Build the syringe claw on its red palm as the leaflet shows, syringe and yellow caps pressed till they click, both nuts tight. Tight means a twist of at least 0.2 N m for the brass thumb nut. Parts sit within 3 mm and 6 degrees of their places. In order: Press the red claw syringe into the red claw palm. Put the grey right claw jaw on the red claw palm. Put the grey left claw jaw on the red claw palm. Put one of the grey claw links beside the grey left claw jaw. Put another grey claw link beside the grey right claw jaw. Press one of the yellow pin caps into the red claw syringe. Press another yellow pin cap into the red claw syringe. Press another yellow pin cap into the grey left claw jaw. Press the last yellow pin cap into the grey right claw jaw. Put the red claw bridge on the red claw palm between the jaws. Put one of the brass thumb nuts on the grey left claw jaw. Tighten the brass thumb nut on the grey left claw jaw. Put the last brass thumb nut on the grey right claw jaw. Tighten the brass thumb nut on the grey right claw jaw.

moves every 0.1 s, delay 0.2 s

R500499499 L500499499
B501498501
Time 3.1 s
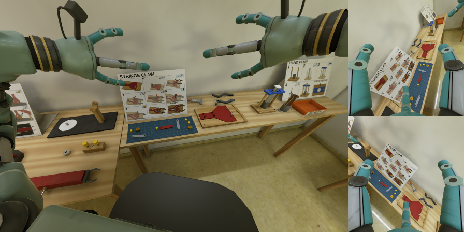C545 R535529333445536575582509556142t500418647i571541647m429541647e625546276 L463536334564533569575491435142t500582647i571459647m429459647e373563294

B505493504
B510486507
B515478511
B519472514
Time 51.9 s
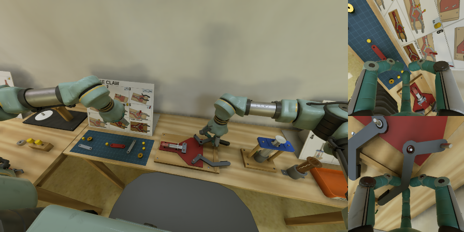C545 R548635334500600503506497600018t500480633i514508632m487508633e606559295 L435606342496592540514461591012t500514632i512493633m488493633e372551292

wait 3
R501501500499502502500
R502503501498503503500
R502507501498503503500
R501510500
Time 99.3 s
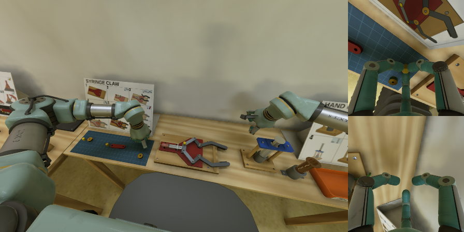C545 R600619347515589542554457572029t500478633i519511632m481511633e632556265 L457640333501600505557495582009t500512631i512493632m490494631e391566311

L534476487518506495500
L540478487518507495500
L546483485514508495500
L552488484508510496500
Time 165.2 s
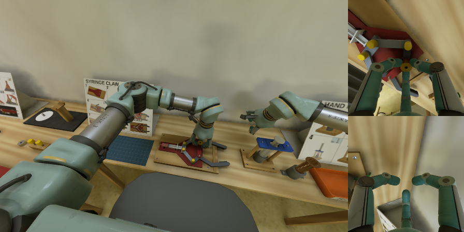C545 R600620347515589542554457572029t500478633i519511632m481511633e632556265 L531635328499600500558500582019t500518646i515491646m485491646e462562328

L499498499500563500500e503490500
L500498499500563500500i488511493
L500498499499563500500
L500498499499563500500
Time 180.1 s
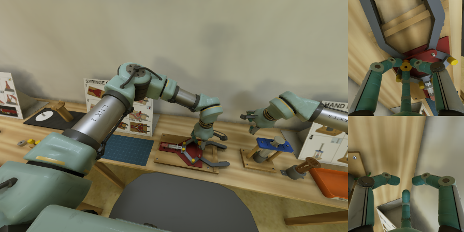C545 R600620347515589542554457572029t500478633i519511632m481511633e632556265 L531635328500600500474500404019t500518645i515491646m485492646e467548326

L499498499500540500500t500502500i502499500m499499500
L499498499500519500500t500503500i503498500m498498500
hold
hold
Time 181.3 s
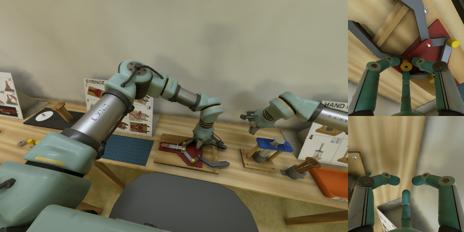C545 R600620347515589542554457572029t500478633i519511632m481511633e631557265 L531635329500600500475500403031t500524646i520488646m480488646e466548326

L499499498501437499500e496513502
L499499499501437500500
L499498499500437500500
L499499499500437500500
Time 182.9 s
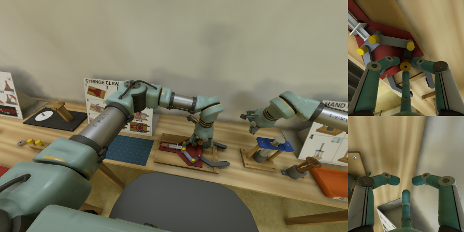C545 R600619347515589542554457572029t500478633i519511632m481511633e632556265 L531634329500600500506500600032t500524646i521488647m479487647e461565328

L499499498500437500500
L499499499500437500500e501519497
L499499499500437500500
L499499499500437500500t500496501i495503500m505503500
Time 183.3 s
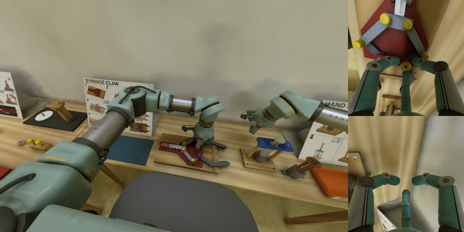C545 R600619347515589542554457572029t500478633i519511632m481511633e632556265 L531634328500600500431500572032t500524646i521488647m479487647e460571327

L499499499500437500500
L499499499500449500500t500496501i495503500m505503500
L499499499501471500500t500494500i495502500m505503500
Lt500491496i489506494m511506494
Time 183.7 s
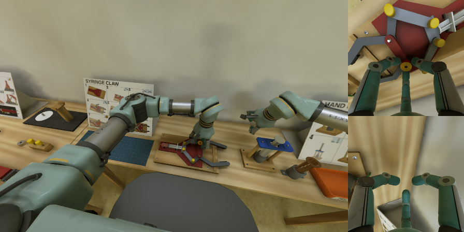C545 R600619347515589542554457572029t500478633i519511632m481511633e632556265 L531635328500600500400500498025t500521647i517490647m482490647e460578326

Lt500483491i478512486m521512486
Lt500483490i477512485m522513485
L499498499500502500500t500485492i480510488m519512488
L499497499500518500500t500484491i478510486m521513486
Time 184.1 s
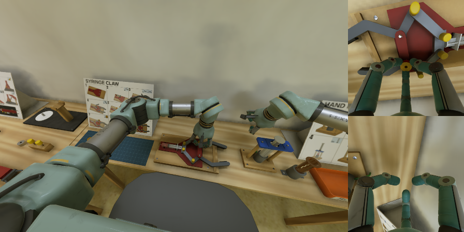C545 R600619347515589542554457572029t500478633i519511632m481511633e632556265 L531635328500600500402500482019t500518646i515493646m485491646e461578326

L499497499500538500500t500483491i476511485m523514485
L499497500500553500500t500482490m523513484
L499497500500558500500t500481490i476512484m524514483
L499497500500559500500t500480488i474513482m526515481
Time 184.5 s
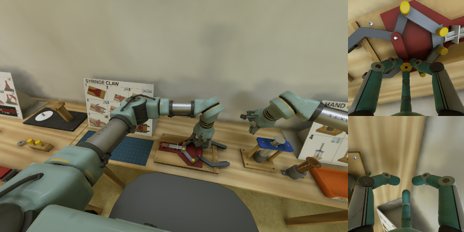C545 R600619347515589542554457572029t500478633i519511632m481511633e632556265 L531635328500600500401500513018t500518646i515492646m485492646e461575326

L499498500500559500500t500477486i470515478m529517478e501486502
L499497500500560500500t500474484i467517474m532518474
L500497499500560500500t500473483i465518472m534520471
L500497499500559500500
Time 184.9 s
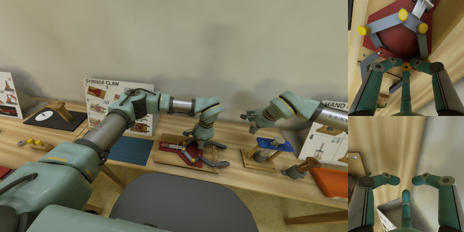C545 R600619347515589542554457572029t500478633i519511632m481511633e632556265 L531635328500600500438500579018t500517645i515493646m485491646e461569327

L500497499500559500500
L500497499500559500500
L500497499500560500500
L499497499500560500500
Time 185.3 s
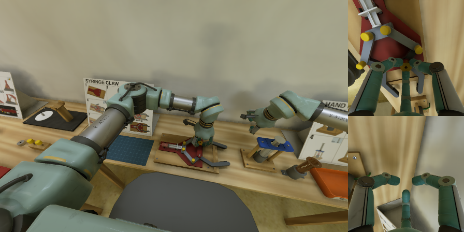C545 R600619347515589542554457572029t500478633i519511632m481511633e632556265 L531635328500600500512500599017t500517645i515493646m485491646e462562328

L499497499500559500500i465518471m537517471
L499497498500548500500m539513470
L499497497500534500500i469522472m541509470
L498497497500523500500t500476485i473528472m539505473
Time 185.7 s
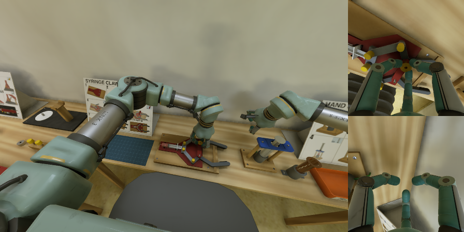C545 R600619347515589542554457572029t500478633i519511632m481511633e632556265 L531635329500600500578500563017t500516645i510487645m482500645e463558327

L498497497500520500500i475531472m539503473
L498496498500519500500i475532472m540502474
L498497498500520500500
L498497498500531500500t499477486i475531472m540501473
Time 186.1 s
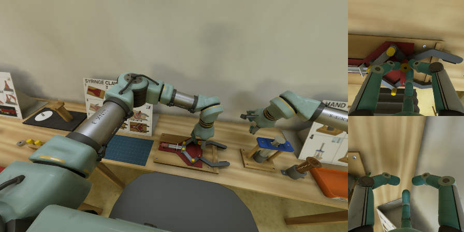C545 R600619347515589542554457572029t500478633i519511632m481511633e631556265 L531635328500600500594500534017t500515644i510485645m483500644e463556327

L498497499500544500500
L498497499500546500500t499476485i473532470m541501472
L498497501500538500500
L498497502500530500500
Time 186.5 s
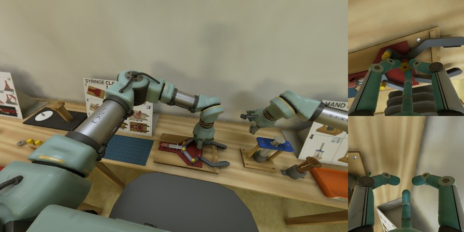C545 R600619347515589542554457572029t500478633i519511632m481511633e631556265 L531635328500600500600500490017t500515644i515488646m486496645e464553327

L499497503500527500500t499476485i465526469m535508473
L500497504500527499500i462521469m532512475
L500497505501526499500i456516467m528515477
L500496505501522499500t500478486i456514467m527516477
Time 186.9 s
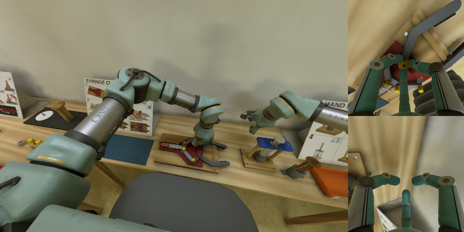C545 R600619347515589542554457572029t500478633i519511632m481511633e632556266 L531635327499600499587500451018t500514644i523499646m494487643e465551328

L501497505501516499500i458514469m528516477
L501497504501511500500
L500497504501509500500i458516468m531515475
L500497503501509499500i458516467
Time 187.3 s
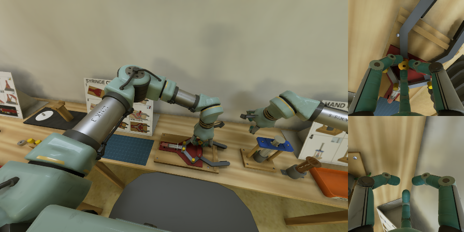C545 R600619347515589542554457572029t500478633i519511632m481511633e632556266 L531635328500600499571500430017t500514644i521496646m490489644e465550327

L500497503500509499500
L500497503500509499500
L500497503501509500500t501479487m533515474
L500497503501509500500
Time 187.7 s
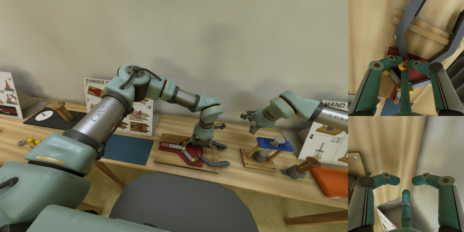C545 R600619347515589542554457572029t500478633i519511632m481511633e632556265 L531635328500600499563500422017t500514644i519493646m488490645e465550327

L500497502501509499500t501479487i458518466
L500497502500509499500
L500497502500509499500
L500497502500514500500
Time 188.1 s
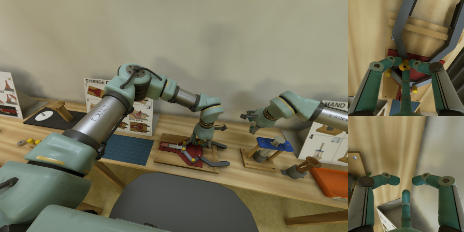C545 R600619347515589542554457572029t500478633i519511632m481511633e632556265 L531635328500600500553500415017t500515644i518492646m486493645e466549327

L500497501501520500500t501479487i461520466m537510473
L500497501501525499500
L499497501500527499500t501479488i462523464
L499497501500527499500i462525463m540506473
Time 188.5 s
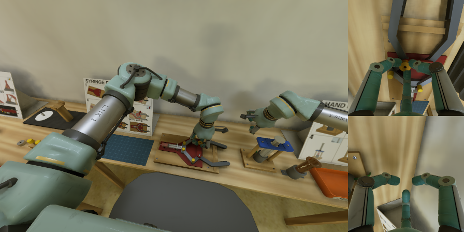C545 R600619347515589542554457572029t500478633i519511632m481511633e632556265 L531635328499600500534500406017t500515644i515489646m484495645e466548327

L499497501500527500500
L498497501501522500500i466528464m542502473
L498497501501516500500i468529465m543500473
L498497501501511500500t500480488i471530467m543498473
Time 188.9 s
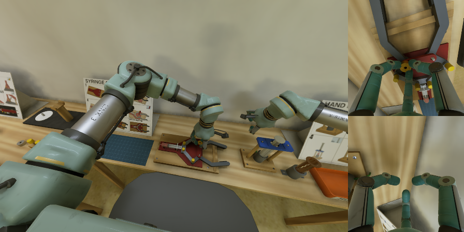C545 R600619347515589542554457572029t500478633i519511632m481511633e631556265 L531635328500600499500499400018t500515645i510485645m482499645e466547326

L498497501500509500500i472530468m543497473
L498497501500509499500
L498497501500509499500i472532467m544496473
L498497501501510500500
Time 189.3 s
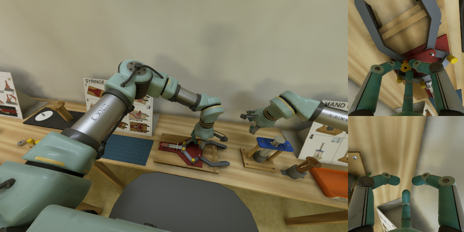C545 R600619347515589542554457572029t500478633i519511632m481511633e631556265 L531635328499600500485499401018t500515645i510486645m482499645e467547326

L499499499500498500500t499479488i473533468m544495473
hold
hold
Lt499478487i473533467
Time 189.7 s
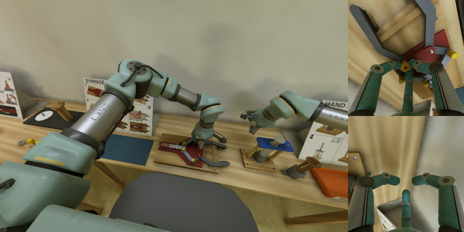C545 R600619347515589542554457572029t500478633i519511632m481511633e631556265 L531635328500600499482499402018t500515645i511487645m482499645e467547326

hold
Lt499486493i479523481m532501483
Lt500498499i496504498m506499499
Lt500501500i501500500m499500500
Lt500502500i502499500m498499500
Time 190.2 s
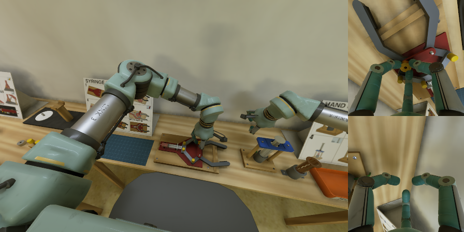C545 R600619347515589542554457572029t500478633i519511632m481511633e632556265 L531635328500600499484499401019t500516645i512487646m482499645e467547326

Lt500503500i503499500m498498500
Lt500504500
Li503500500m499497500
Lt500501500i501500500
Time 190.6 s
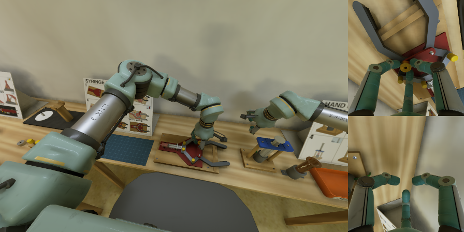C545 R600619347515589542554457572029t500478633i519511632m481511633e632556265 L531635328500600499483499401025t500520645i515485646m478498645e467547326

hold
hold
L497492499t500502500i504500500m499496500
L495478499501498500500t500504501i505501501m499494501
L487470500503495499500t500504501i505502501m499493501
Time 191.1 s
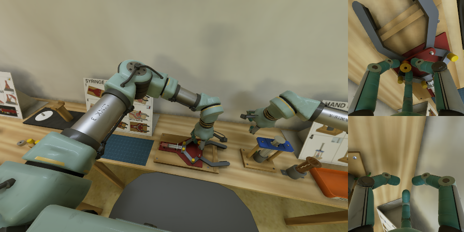C545 R600619347515589542554457572029t500478633i519511632m481511633e631556265 L531634328500600499483499401028t500521645i516485646m478495645e466546326

L472477501506490497500t500503501i504502501m500495501
L459488502508485496500
L452496503509482495500
L451498503509482494500t500501500i501500500m500499500
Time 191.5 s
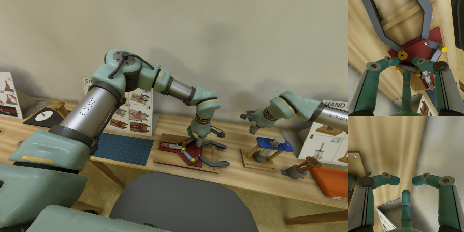C545 R600619347515589542554457572029t500478633i519511632m481511633e631556265 L522626329502600506495506400034t500525646i522487647m478488646e456539327

L451499502509482494500
L452499502509482494500
L452499502508482493500
L452499502508482492500
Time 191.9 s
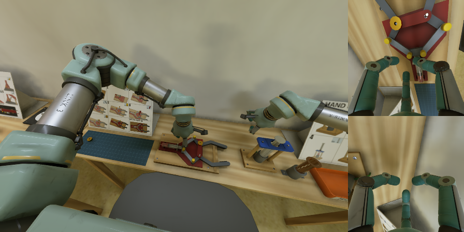C545 R600619347515589542554457572029t500478633i519511632m481511633e632556265 L504626330507598519519518403035t500526646i522487647m478488646e438537327

L451499502508482492500
L450500503507482492500
L448500503506481493500
L447500503504480494500
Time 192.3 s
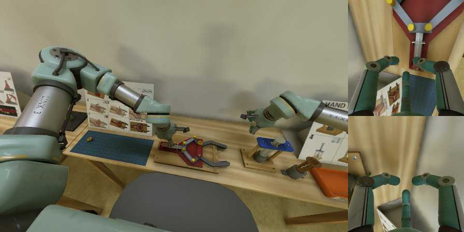C545 R600619347515589542554457572029t500478633i519511632m481511633e632556265 L486626332511594532543524413035t500526646i522487647m478488646e418539323

L446499504502480496500
L445499504500480497500
L445498504500479498500
L445499504500479498500
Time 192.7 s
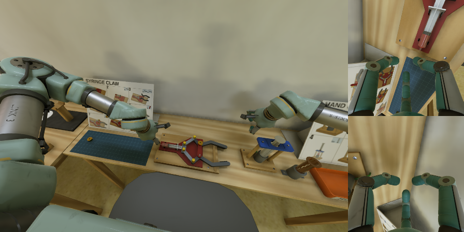C545 R600619347515589542554457572029t500478633i519511632m481511633e632556265 L466626334509592537566523429036t500526646i522487647m478488646e397542314

L445499504500479499500
L445499504500479499500
L446499504500479498500
L446499504499479497500e463515460
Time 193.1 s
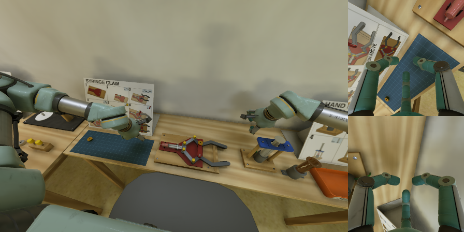C545 R600619347515589542554457572029t500478633i519511632m481511633e632556265 L445626335500592539584521449036t500526646i522487647m478488646e381545301

L446500504497479496500
L446500505496480496500
L449500505494481495500
L451500505492482494500
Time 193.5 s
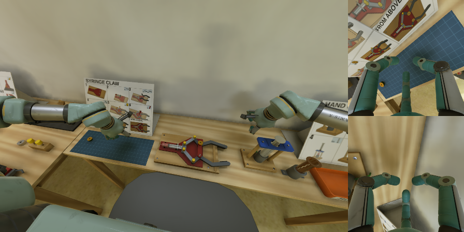C545 R601619347515589542554457572029t500478633i519511632m481511633e632556265 L424626337495594535595515474036t500526646i522487647m478488646e368550285

L453501505491482493500
L453501505491483494500
L453501504491482495500
L454500504491483496500
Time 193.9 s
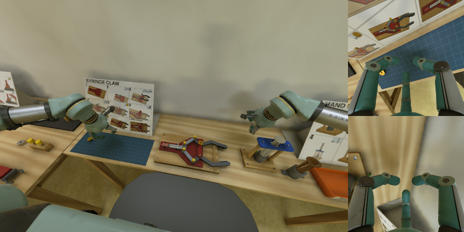C545 R601619347515589542554457572029t500478633i519511632m481511633e632556265 L406627339496597523600505496036t500526646i522487647m478488646e362554274

L456500504491483496500
L459500504491484497500
L463501503492485498500
L468501503493487498500
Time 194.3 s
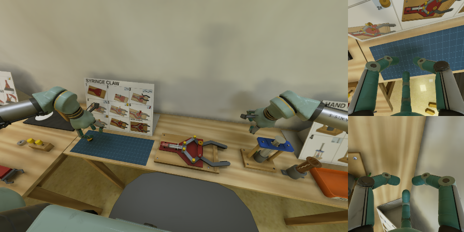C545 R601619347515589542554457572029t500478633i519511632m481511633e632556265 L388628340499599510598500518036t500526646i522487647m478488646e360555271

L473504502494490499500e505496510
L479508501495492499500
L487512501497495500500
L494513500
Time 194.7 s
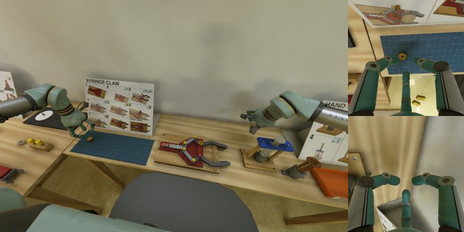C545 R601619347515589542554457572029t500478633i519511632m481511633e632556265 L378630341500600501595499532036t500526646i522487647m478488646e361554273

L499510499
L500506498
hold
hold
